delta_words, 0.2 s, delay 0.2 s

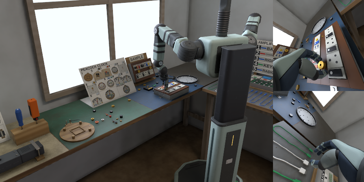R 760 686 1909, 0 100 1, -51 -1 86, 25, tips 13 21 104, 20 58 106, 5 58 105, -8 34 56. L 214 736 1734, 0 100 0, -25 0 -97, 32, tips 12 -17 104, 19 -62 105, 5 -61 105, -8 -34 56. Base. Camera 800, -1 40 92, 100 2 0

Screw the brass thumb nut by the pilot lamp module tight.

R right 0 tipaway 0 open 1t500500500i500500500m500500500r500500500 L right 1 close 18t500492500i500508500m500509500r500500499 B500500500
